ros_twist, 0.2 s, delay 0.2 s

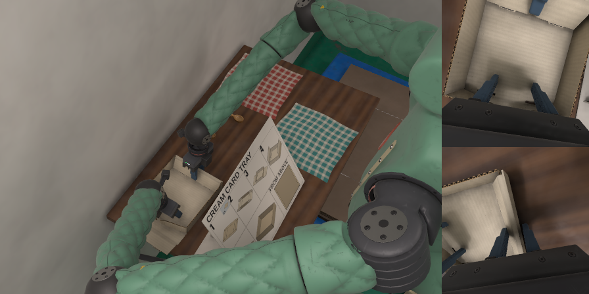R 697 -86 28, 1 9 -100, -9 -99 -9, 30. L 711 76 17, -1 -35 -94, -100 5 -1, 70. Base. Camera 136 738 1534, 29 -51 -81, -87 -49 -1

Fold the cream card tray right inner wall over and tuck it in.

right_twist: {linear: {x: 0.005, y: 0.008, z: -0.012}, angular: {x: -0.28, y: 0.03, z: 0.00}}
right_gripper: {position: 0.030}
left_twist: {linear: {x: 0.000, y: 0.000, z: 0.000}, angular: {x: 0.00, y: 0.00, z: 0.00}}
left_gripper: {position: 0.070}
cmd_vel: {linear: {x: 0.000, y: 0.000}, angular: {z: 0.00}}
